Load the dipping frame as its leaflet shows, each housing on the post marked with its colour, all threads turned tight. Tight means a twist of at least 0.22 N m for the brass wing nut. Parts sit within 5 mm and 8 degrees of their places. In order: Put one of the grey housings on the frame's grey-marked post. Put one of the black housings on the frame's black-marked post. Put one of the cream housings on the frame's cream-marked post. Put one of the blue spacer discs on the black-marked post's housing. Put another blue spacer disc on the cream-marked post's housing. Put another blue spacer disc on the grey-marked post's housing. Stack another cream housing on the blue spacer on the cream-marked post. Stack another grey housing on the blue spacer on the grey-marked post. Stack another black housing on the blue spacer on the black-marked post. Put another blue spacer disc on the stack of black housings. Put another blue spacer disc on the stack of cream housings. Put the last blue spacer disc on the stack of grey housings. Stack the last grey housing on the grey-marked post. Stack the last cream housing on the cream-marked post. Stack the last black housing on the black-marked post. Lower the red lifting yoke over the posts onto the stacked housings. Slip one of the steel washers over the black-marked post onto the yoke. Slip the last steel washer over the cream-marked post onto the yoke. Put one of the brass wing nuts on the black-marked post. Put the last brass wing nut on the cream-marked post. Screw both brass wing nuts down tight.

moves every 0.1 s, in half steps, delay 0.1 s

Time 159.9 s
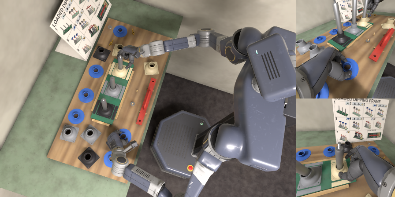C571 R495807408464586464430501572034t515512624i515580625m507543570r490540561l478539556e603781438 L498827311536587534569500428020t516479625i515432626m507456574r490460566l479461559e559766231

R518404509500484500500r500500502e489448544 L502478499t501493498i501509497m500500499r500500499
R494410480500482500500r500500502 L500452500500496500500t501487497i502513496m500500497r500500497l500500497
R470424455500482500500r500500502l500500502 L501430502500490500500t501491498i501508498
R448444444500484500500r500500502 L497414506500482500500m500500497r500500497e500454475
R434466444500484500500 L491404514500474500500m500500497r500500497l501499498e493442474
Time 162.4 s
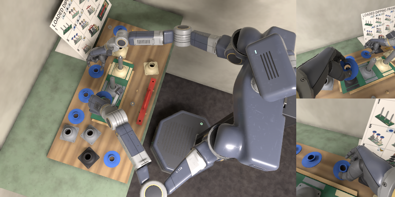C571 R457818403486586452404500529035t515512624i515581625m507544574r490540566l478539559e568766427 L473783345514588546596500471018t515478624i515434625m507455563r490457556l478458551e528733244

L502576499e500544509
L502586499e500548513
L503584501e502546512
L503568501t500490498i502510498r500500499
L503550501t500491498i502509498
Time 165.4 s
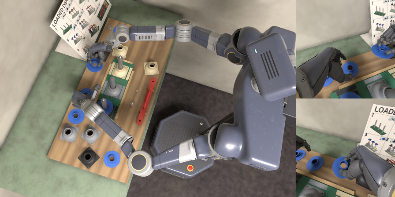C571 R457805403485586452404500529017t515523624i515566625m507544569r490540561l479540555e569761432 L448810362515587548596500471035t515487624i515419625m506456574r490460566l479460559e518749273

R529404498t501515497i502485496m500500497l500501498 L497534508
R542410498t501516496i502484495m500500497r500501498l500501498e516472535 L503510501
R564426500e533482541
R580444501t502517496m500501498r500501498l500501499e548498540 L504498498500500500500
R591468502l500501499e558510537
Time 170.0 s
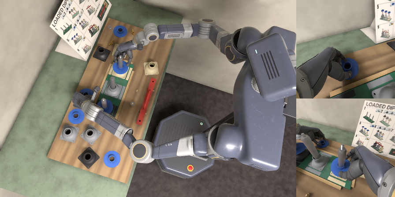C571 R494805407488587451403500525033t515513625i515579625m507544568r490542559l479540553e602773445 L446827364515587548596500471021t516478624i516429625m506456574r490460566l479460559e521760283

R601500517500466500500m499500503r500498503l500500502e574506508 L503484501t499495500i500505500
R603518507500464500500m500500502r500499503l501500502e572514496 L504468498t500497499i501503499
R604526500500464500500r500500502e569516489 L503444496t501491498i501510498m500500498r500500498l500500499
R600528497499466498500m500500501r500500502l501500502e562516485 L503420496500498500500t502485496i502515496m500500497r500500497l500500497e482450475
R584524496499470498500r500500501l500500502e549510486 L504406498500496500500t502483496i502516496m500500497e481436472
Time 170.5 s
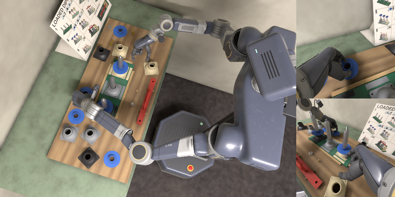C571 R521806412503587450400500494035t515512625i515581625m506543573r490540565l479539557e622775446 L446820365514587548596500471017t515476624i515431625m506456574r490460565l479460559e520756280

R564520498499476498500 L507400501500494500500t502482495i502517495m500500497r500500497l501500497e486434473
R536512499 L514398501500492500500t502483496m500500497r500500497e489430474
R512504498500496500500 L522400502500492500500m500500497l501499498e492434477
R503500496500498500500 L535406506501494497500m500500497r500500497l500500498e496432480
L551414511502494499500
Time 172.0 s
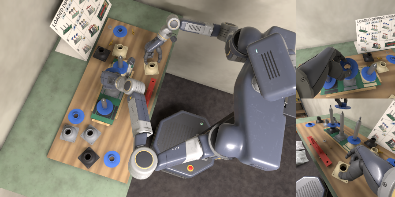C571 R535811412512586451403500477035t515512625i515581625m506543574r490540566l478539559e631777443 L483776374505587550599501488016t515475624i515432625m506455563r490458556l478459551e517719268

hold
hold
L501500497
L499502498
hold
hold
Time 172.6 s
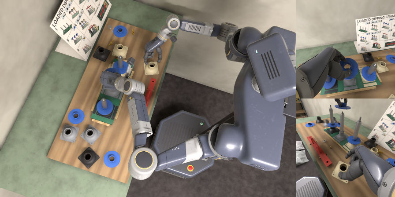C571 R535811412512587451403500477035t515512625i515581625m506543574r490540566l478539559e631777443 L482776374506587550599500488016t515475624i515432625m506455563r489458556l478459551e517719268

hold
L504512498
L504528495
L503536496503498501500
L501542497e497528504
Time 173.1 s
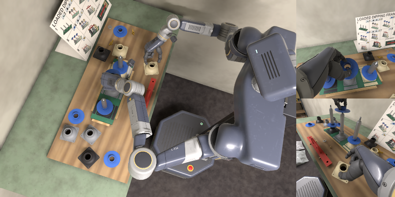C571 R535811412512587451403500477035t515512625i515581625m506543574r490540566l478539559e631777443 L483781373505587550599500488016t515475624i515432625m506455563r489458556l478459551e517721268

L502558499500500500500e497534506
L504574498e498552510
L501584497e500558509
L501584497e503560510
L504570498e505554509
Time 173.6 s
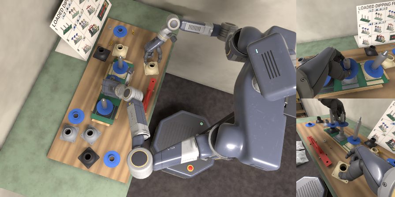C571 R535811412512587451403500477035t515512625i515581625m506543574r490540566l478539559e631777443 L482800373506586550599500489016t515475624i515432625m506455563r489458556l478459551e516733269

L504550498e505540509
L504532498e503524505
L502518499
L501508497
hold
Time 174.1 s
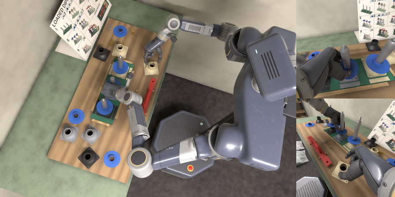C571 R535811412512587451403500477035t515512625i515581625m506543574r490540566l478539559e631777443 L483811374505586550599500489016t516475624i515432625m506455563r489458556l478459551e517743271

hold
hold
R501518497t500505500i500495500 Lt500491498i501509498
R499538498 Lt499500500i500501500
R499540498i500495500 Lt500502500i500499500
R502530499t500504500i500495500 Lt500503500i500497500
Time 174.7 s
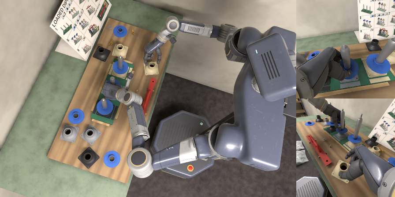C571 R534816412512586451403500477029t515516625i515577625m506543574r490540566l478539559e630780441 L483811373505586550599500489018t515476624i514431625m506455563r489458556l478459551e517743270

R502516499t500504500i500495500 L502498499t500503500i500496500
R502504499t500504500i500495500 L502492499t500507500i500492500m500501503r500501502l500501502
Rt500504500i500495500 L502468499t500510500i500490500m500501507r501503503l500501504
Rt500505500i500495500 L502442499t500508500m500502507r500502506l500501503e494458497
Rt500501500i500499500 L504418498500498500500m500501507r500501504l501501505e493438495
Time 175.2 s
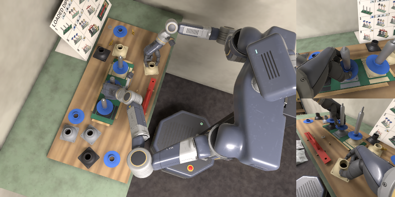C571 R534819412512586451403500477022t515520625i515572625m506543574r490540566l478539559e631780440 L482806373505586550599500489032t515485624i514422625m506456568r490460558l478460554e517738270

R501496497t501507498i501493498m500500499r500501499l501500499 L504404498500496500500m500500505r500500503e495434491
R501486497t501514497i502487497m500500497r500500497l501500497 L501400497500494500500r500500502l501501504e497436495
R502468499t501518496i502483496 L495402491500492500500r500500502e503434492
R502440499500502500500m500500497r500500497l501500497 L482410475500492500500m500500501r500500502
R502414499500504500500t501517496i502483496m500500497r500500497l501501497e496470531 L469426458499492498500r500500502
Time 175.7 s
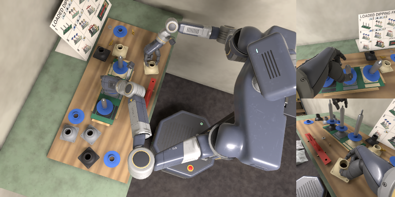C571 R534814412512586451403500477019t515522624i515570625m506543571r490540563l479539557e630778442 L481780372502586551600501494035t515488624i514419625m506457574r490460564l479461559e517721267

R500398496500510500500m500500497e497462533 L453460441500492500500r500500502
R495394496500516500500m500500497r500500497l500500498e494462532 L443494426500492500500
R484396495500518500500m500500497r500501497l500500498e480458535 L439520423500492500500
R473400492500518500500e465454537 L440534425500492500500
R453410488500518500500m500500497r500501498l500501498e446450535 L442538429500490500500
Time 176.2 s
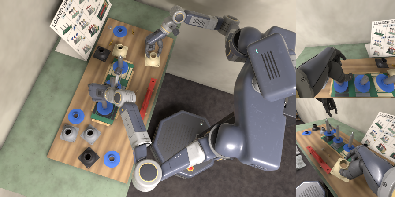C571 R532789411506587451401500488019t515522624i516570625m506543567r490540559l479540553e629769450 L468775356499587550600500502035t515488624i514419625m506457574r490460566l479461559e521719257

R434424487500518500500e428448531 L442538429500490500500
R419440484498520501500e416452521 L442538429500492500500
R411454481498520501500m500501498r499501499l500501499e411458511 L441538427500492500500
R406472480500518500500e410464500 L443536426501490502500
R404486481500518500500e411470490 L444536428501490502500
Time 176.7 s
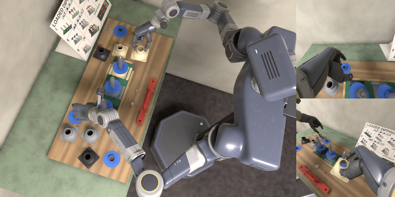C571 R510769407497587450400501508019t515522624i516570625m506544563r490541557l478541551e604753457 L449787335495586550599500511035t515488624i514419625m506457574r490460566l479461559e524726249

R414496482501516502500m500501500r500502499l500501500e425478486 L445540430500490500500
R432502486501514502500e441486483 L446544431498490501500
R463504495e469496489 L451552438498492501500
R493502499501504502500e491500496 L458560445500492500500
Re500502500 L471562463500492500500
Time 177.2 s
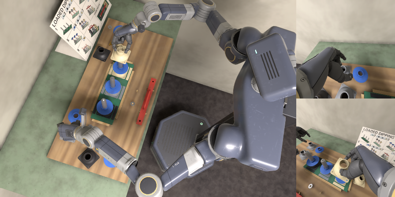C571 R491769403491587451402501519020t515523624i516570625m506545563r490543556l478542551e591750454 L434801316491587549598500519035t515488624i514419625m506457574r490460566l479461559e525736249

R505500502 L487556480498492501500
L496534493
L500510500
hold
hold
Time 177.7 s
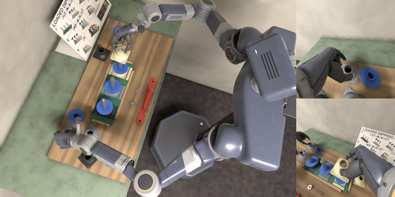C571 R491769404490587451402500519020t515522624i516570625m506545563r490543556l478542551e591750454 L430811312489587548597500523035t515488624i514419625m506457574r490460566l479461559e524741252

hold
hold
L503496501
L504496503
hold
hold
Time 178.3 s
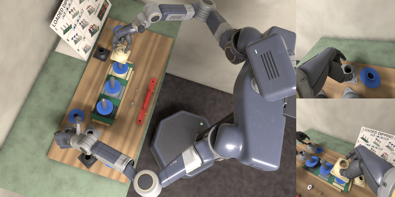C571 R491769404490587451402500519020t515522624i516570625m506545563r490543556l478542551e591750454 L430811312489587548597500523035t515488624i514419625m506457574r490460566l479461559e524741252

hold
R501524502498494501500
R501554502498490501500
R501574502e510538488
R503584501e510540485
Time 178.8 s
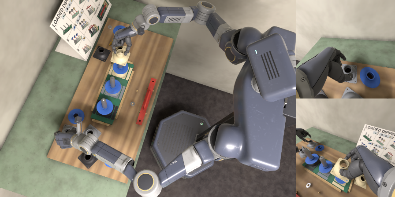C571 R491779404493586450401500515020t515523624i516570625m506545563r490543556l478542551e593756452 L430810312489587548597500523035t515488624i514419625m506457574r490460566l479461559e524741252

R504590498500500500500e511544483
R504586498e510542481
R503570501e507532483
R502550499e502522487
R502532499t503517496
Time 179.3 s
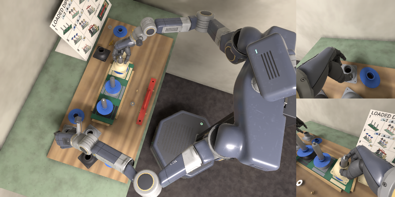C571 R491800404493586450401500515020t515522624i516570625m506545563r490543556l478542551e596766448 L430811312489587548597500523035t515488624i514419625m506457574r490460566l479461559e524741252

R502518499
R503508501
hold
Rt500517496
hold
Rt500513497i501487497 L503500501t500496500i501504500
Rt500504499i500496499 L503518501t500495500i501505500
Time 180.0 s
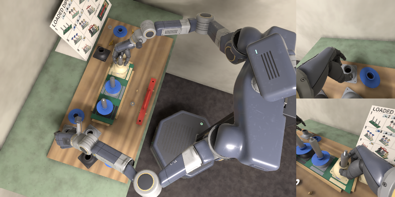C571 R491803404493586450401500515020t517522624i516569625m506545563r490543556l478542551e597767447 L430810312489587548597500523035t515488624i514419625m506457574r490460566l479461559e524741252

Rt500499500i500501500 L503536501t500495500i500505500
Rt501498500i501502500 L504538500t500496500i500505500
Rt501497500i501503500 L503530501t500496500i500505500
R504498498t500496500i500504500 L503518501t500496500i500505500
R503492501t499492500i500509500m500499505r500498503l501498503 Lt500496500i500505500
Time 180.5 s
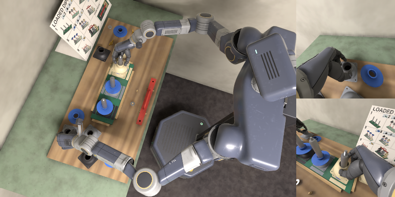C571 R491803404493586450401500515024t517520624i516572625m506545563r490543556l478542551e597767447 L430819312489587548597500523025t515482624i515427625m506457574r490460566l479461559e524746254

R503474514500504500500t498494500i499508500m500500506l500499503 L504498498t500496500i500505500
R501458531500510500500m500500506r500498507l500499504 Lt500496500i500505500e497496504
R486466546500522500500m500500506r500500504l500499502 Li500504499
R469482553500530500500m500499505r500500503l501497504 L503496501t500490498i501510497m500500498r500499498l500499498
R456504550500532500500m500499504r500500502l501498503e476490497 L503484501t501484496i502516495m500500497r500500497l501500497
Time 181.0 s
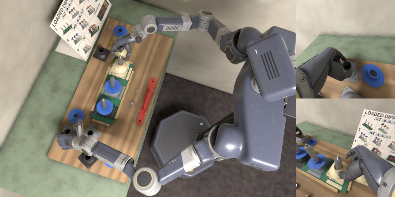C571 R488796412487586451404500527035t515513624i515581625m506544571r490541562l478540555e596764449 L430819312489587548597500523020t515479625i515431626m506457574r490460566l479461559e524746254

R450520547500534500500r500500502e470494491 L503468501t501482496i502516496m500500497r500500497l501500497
R449530540500536500500r500500502l500500502e466502482 L502442499t501482496i502517496m500500497r500500497l501499498
R450534538501536502500r500500502e461506478 L504418498m500500497r500500497l500500498
R451538535503534501500l500501501e456506473 L504402500m500500497r500500497l500500498
R452538534503534501500r500499501e455504470 L505396502m500500497r500500497l500500498
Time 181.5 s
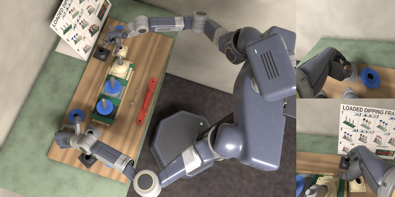C571 R475802423473586457416501554035t515512624i515581625m506544574r490541565l478538559e589764446 L430807312488587548597500523019t515478624i515432625m506457570r490460561l479460556e524739251

R457534530501532502500e457502471 L505396504502502499500
R466528525501526502500 L507398505502504499500m500500497r500499497l500499498
R482514514 L517400516e503448496
R497504504500504500500 L529406530m500500497l500499498e503442501
R504498500500502500500 L544426549500502500500e503448505
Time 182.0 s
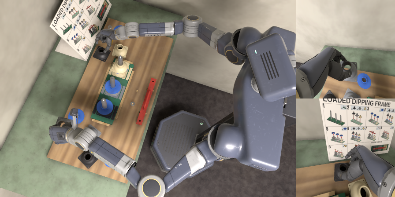C571 R464811431464587465431500572035t515512624i515581625m506544574r490540566l478539559e580764440 L432779314489587549598500522019t515478624i515432625m507456565r490459557l479460552e526723247

L557446565m500499498r500499499l500499499e499456512
L563470573500502500500e496464518
L567486575500504500500e493472522
L569496579m500499500r499498499e487498523
L569498579500502500500e482514525
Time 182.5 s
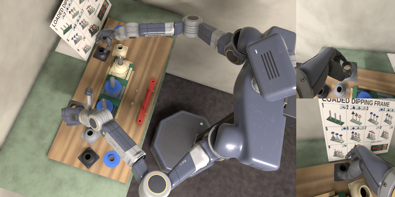C571 R464811431464587465431500573035t515512624i515581625m506544574r490540566l478539559e580764440 L449767333490587549598500520019t515478624i515432625m506455563r490458556l478458551e526711250

L570500576500502500500
L570500576
L569500579500502500500e478496548
L569502579e479492554
L570504576500502500500e479498559
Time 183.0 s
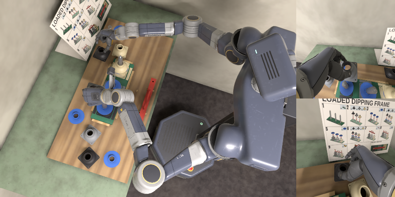C571 R464810431464587466431500573035t515512624i515581625m506544574r490540566l478539559e580764440 L467767355491587549598500518019t515478624i515432625m506455563r490457556l478458551e520711262

L569504575500504500500e480504560
R502498499 L560504566e483504559
L548506552e488504549
L528502528
hold
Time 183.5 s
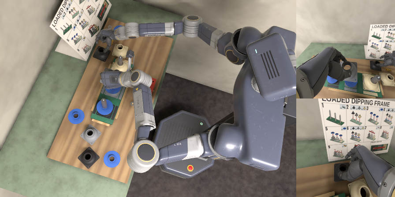C571 R464811431464587465431500573035t515512624i515581625m506544574r490540566l478539559e580764440 L483769373492587549599500517019t515478624i515432625m507455563r490457556l478458551e516711275

L501498497
hold
hold
hold
L502500499
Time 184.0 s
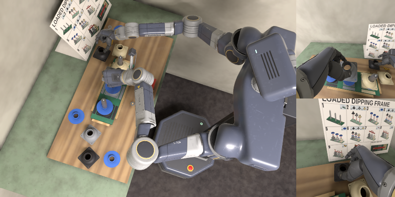C571 R464811431464587466431500573035t515512624i515581625m506544574r490540566l478539559e580764440 L483768373492587549599500517019t515478624i515432625m507455563r490457556l478458551e516711275

hold
L503500496
hold
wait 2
L500524500500502500500
L498554501500504500500e493534504
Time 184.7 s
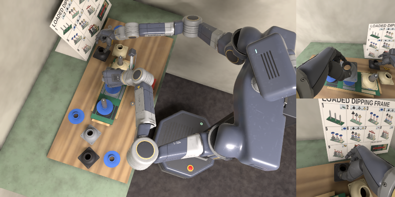C571 R464811431464587466431500573035t515512624i515581625m506544574r490540566l478539559e580764440 L483769373492587549599500516019t515478624i515432625m507455563r490457556l478458551e516713275

L500574500e492542511
L502584499e492552511
L504590498e494556510
L504586498e495552512
L504568498e498544510
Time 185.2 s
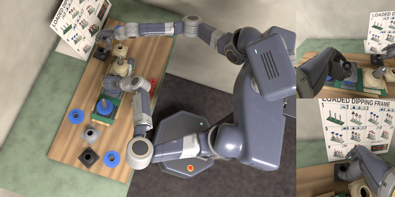C571 R464811431464587466431500573035t515512624i515581625m506544574r490540566l478539559e580765440 L482792374493587549599500515019t515478624i515432625m506455563r490457556l478458551e514727278

L502548499e499534512
L504534498e500522504
L502520499
hold
hold
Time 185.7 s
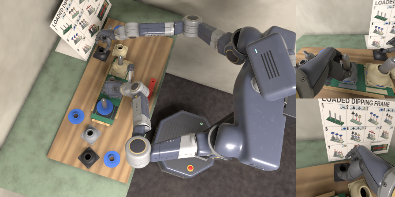C571 R464811431464587466431500573035t515512624i515581625m506544574r490540566l478539559e580764440 L482803374493587549599500515019t515478624i515432625m507455563r490457556l478458551e514732279

hold
R502518499t500504500i500496500 Lt501486497i502513497
R499538498t500505500i500495500 Lt500495499i501504499
R501538497i500495500 Lt500501500i500499500
R502528499t500504500i500495500 Lt500502500i500498500
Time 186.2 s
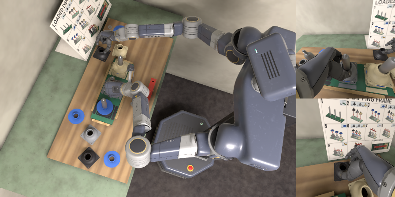C571 R464815431464587465431500573031t515515624i515578625m506544574r490540566l478539559e579766438 L482803374493587549599500515020t515478624i515432626m506455563r490457556l478458551e514732279

R502516499t500504500i500495500 Lt500503500i500497500
Rt500504500i500495500 L504492498t500504500i500496500
Rt500504500i500495500 L504468498t500510500i500489500m500501505r500502504l501502502
Rt500504500i500495500 L501440497t500507500m500500506l501503503e498462492
Rt500504500i500495500 L501414497500504500500t500504500m500500506r500502507l500501504e502444483
